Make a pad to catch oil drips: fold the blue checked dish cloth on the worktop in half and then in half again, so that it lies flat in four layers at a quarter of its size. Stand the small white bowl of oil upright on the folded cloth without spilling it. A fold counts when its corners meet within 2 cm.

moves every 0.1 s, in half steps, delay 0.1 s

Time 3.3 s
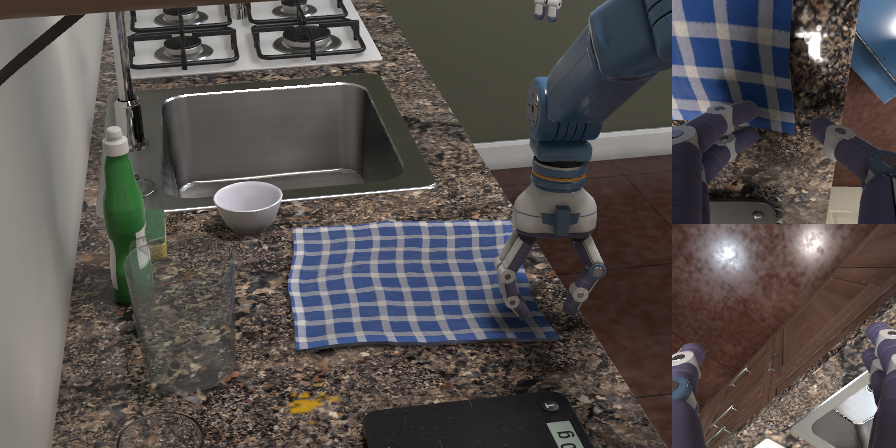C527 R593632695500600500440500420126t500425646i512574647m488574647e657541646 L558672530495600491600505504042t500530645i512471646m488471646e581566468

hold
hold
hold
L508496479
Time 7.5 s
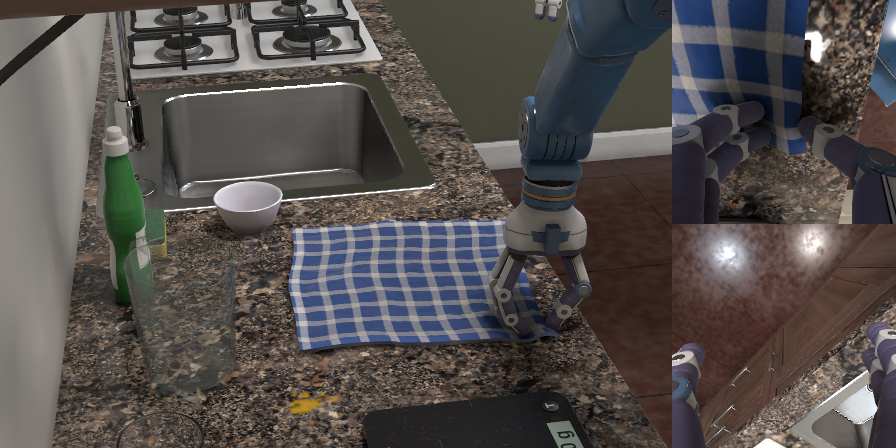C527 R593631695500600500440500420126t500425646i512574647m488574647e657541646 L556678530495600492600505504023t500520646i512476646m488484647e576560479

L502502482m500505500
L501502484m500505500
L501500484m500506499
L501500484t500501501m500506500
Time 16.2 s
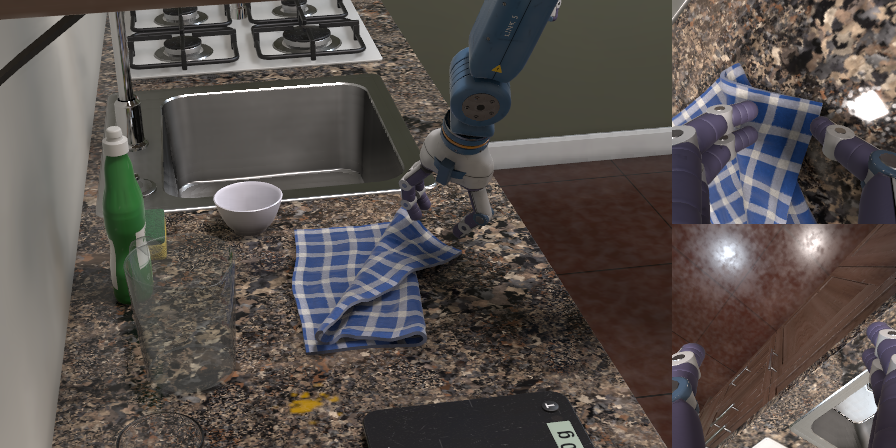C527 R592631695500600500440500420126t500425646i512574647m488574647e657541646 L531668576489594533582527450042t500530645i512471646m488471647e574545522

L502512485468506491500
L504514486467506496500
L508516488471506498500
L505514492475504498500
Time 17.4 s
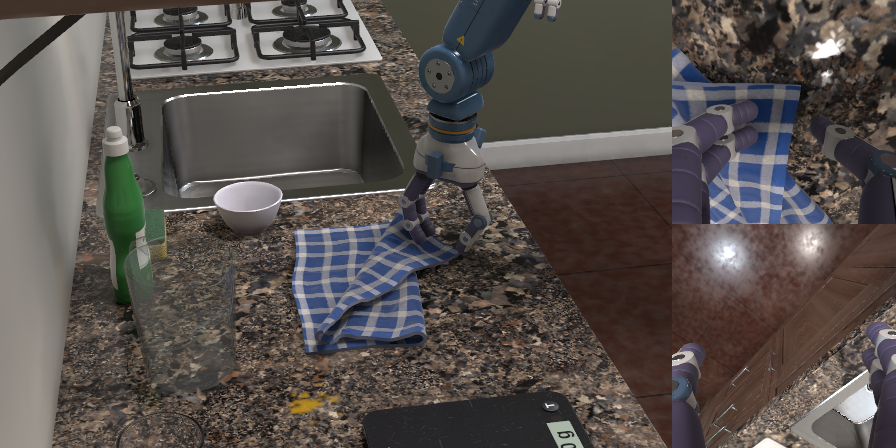C527 R592631695500600500440500420126t500425646i512574647m488574647e657541646 L532673574495600503580506440042t500530645i512471646m488471647e576547541

L500506496
L499508494
L499508494
L499508494
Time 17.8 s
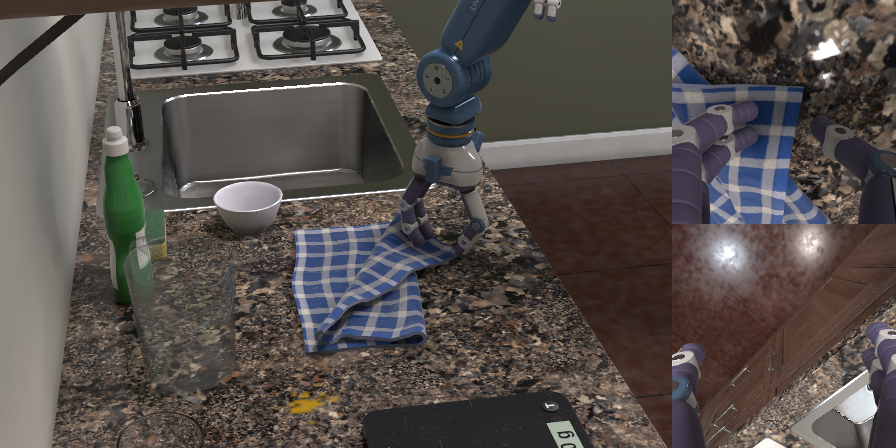C527 R592631695500600500440500420126t500425646i512574647m488574647e657541646 L532675574496600504580506440042t500530645i512471646m488471647e576549541

L499508494
L500506496
L502506494
L503508495
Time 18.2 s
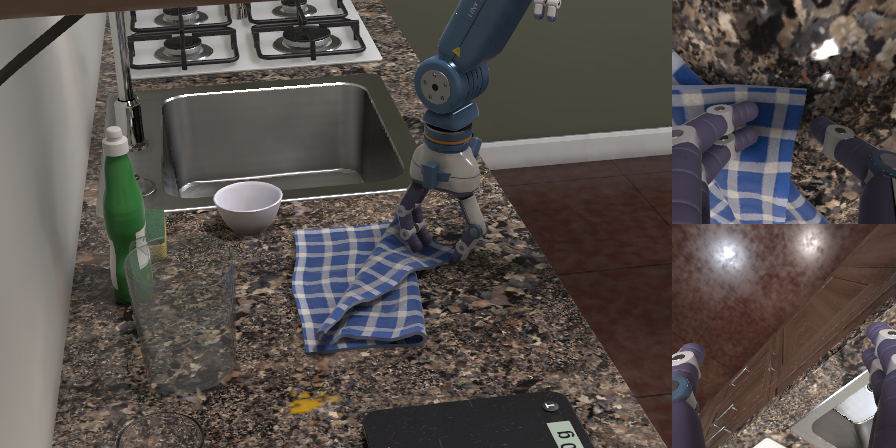C527 R592631695500600500440500420126t500425646i512574647m488574647e657541646 L531677574496600504579506440042t500530645i512471646m488471647e575551542

L503510495
L502510494
L503498495
hold
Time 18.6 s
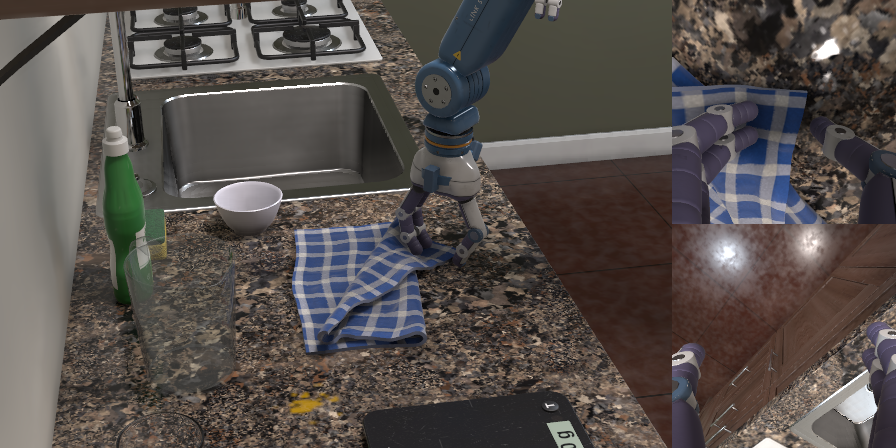C527 R593631695500600500440500420126t500425646i512574647m488574647e657541646 L532678574495600504580506440042t500530645i512471646m488471647e575552542

hold
hold
hold
hold
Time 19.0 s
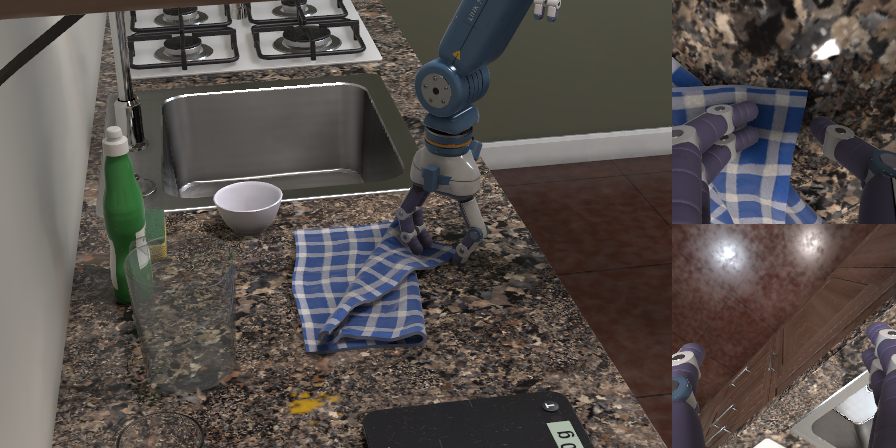C527 R593631695500600500440500420126t500425646i512574647m488574647e657541646 L531678575495600504580506440042t500530645i512471646m488471647e575551542

R505498496 L501502491
L500506493
hold
hold
hold
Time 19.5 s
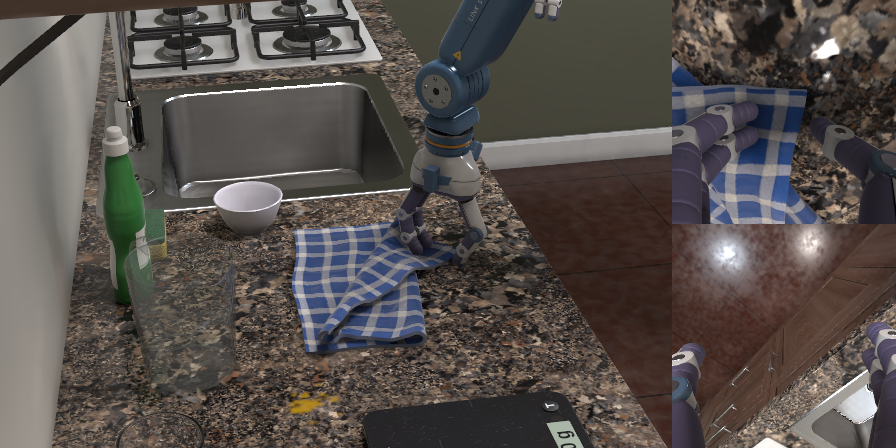C527 R593631695500600500440500420126t500425646i512574647m488574647e657541646 L531678574496600504580506440041t500530645i512471646m488471647e575552542

Lt500496500i500504500m500505500
hold
L498504496i500504500m500505500
Lt500496500i500504500m500505500
L497504498t500496500i500504500m500505500
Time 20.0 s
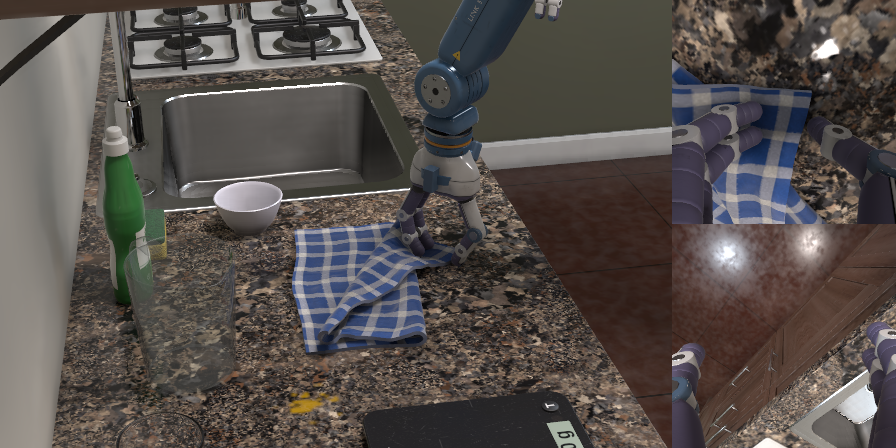C527 R593631695500600500440500420126t500425646i512574647m488574647e657541646 L531678574496600504580506440035t500527645i512476646m488475647e575552543

Lt500496500i500504500m500505500
L498504496t500496500i500504500m500505500
Lt500496500i500504500m500505500
L499502497t500496500i500504500m500505500
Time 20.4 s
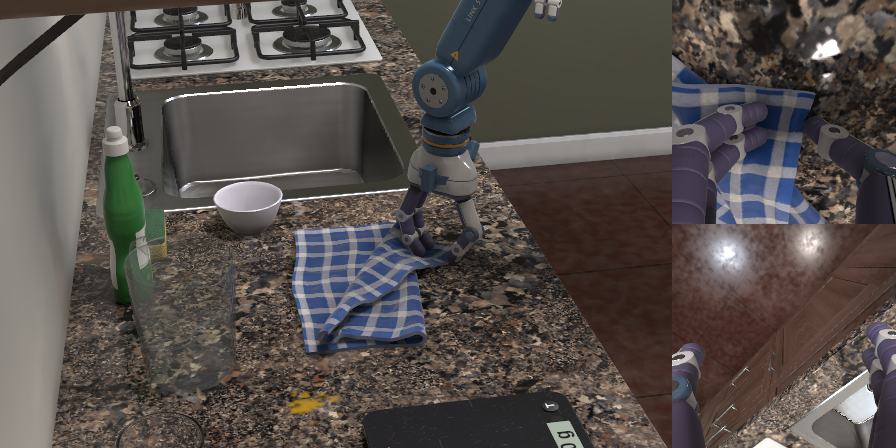C527 R593631695500600500440500420126t500425646i512574647m488574647e657541646 L530678575496600504580506440026t500524645i512480646m488481647e575552543

L499504497t500496500i500504500m500505500
L498504496t500496500i500504500m500505500
L498504496t500496500i500504500m500505500
Lt500496500i500499500m500505500
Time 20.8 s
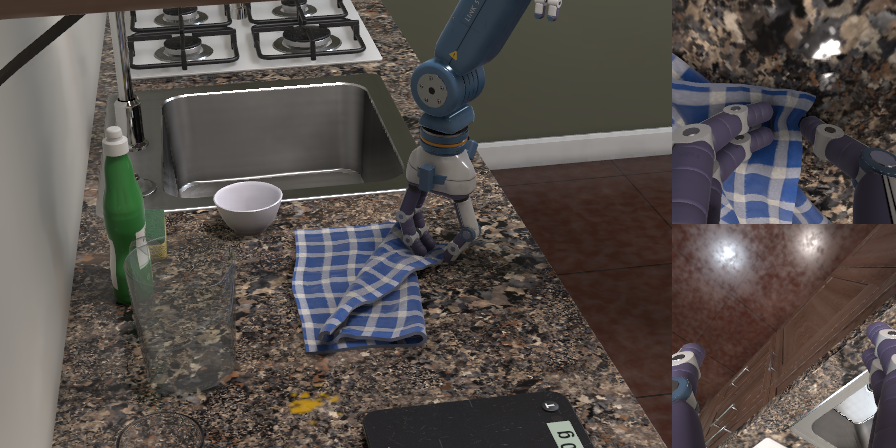C527 R593631695500600500440500420126t500425646i512574647m488574647e657541646 L530678575495600504580506440019t500521645i512484646m488485647e575553543

L499504497t500496500m500505500
L499504497t500496500m500505500
L499504497t500496500i500498501m500505500
L500504496t500496500m500505500
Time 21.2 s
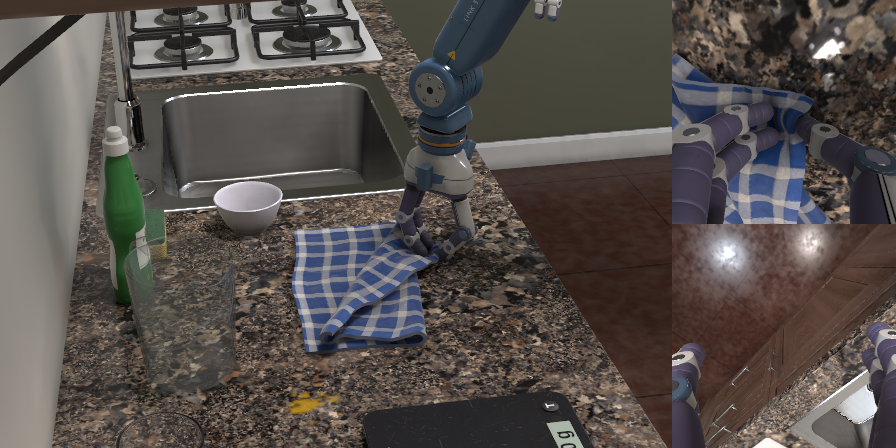C527 R593631695500600500440500420126t500425646i512574647m488574647e657541646 L529678576495600504580506440013t500517645i512483646m488490646e575553544

L500504496t500496500m500505500
Lt500496500m500505500
L502504494t500495500m500505500
Lt500495500m500499500
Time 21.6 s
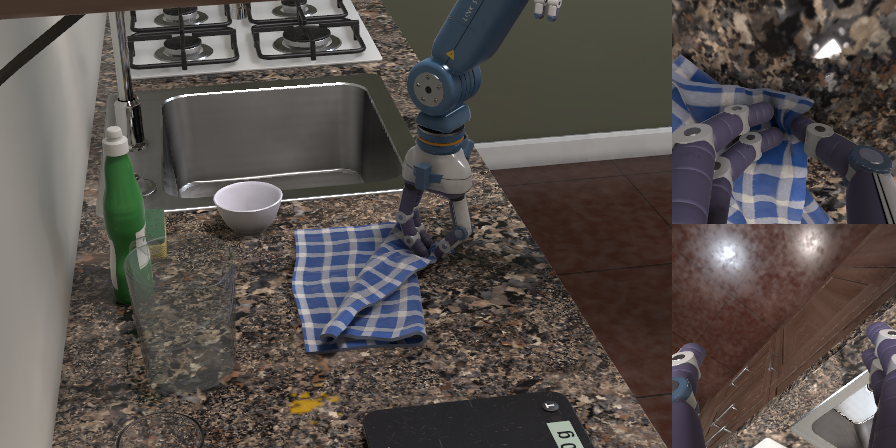C527 R593631695500600500440500420126t500425646i512574647m488574647e657541646 L529678576495600504579506440007t500513646i512484646m488493647e575553544

Lt500495500m500499500
L503506492t500494500
Lt500494499
Lt500494499
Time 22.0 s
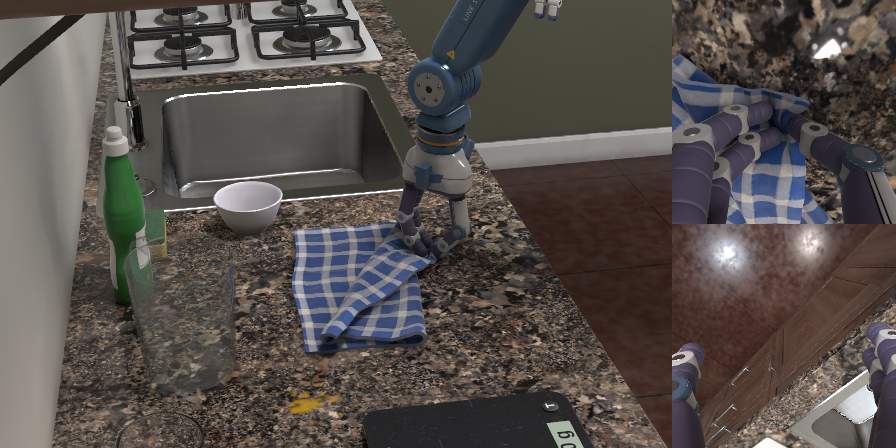C527 R593631695500600500440500420126t500425646i512574647m488574647e657541646 L529678576495600504579506440006t500509646i512482647m488491647e575553544

Lt500493499
Lt500493497i500504499m500505498
Lt500482490i500513495m500514494
Lt500473483i500522491m500523489
Lt500471480i500521490m500525487
L500494496t500472482i500518492
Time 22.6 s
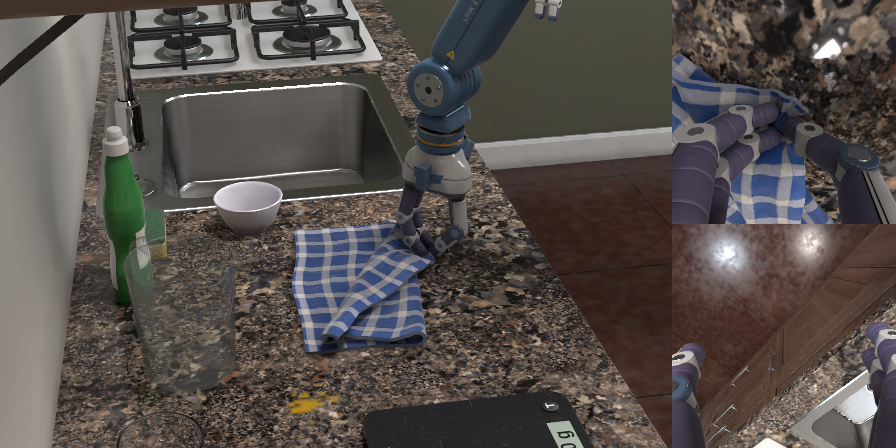C527 R593631695500600500440500420126t500425646i512574647m488574647e657541646 L529678576495600504580506440000t500506645i512489644m488491646e575553544

L490480489500496500500m500524488
L477462483502488501500
L465446480504478500500
L461438483506468502500
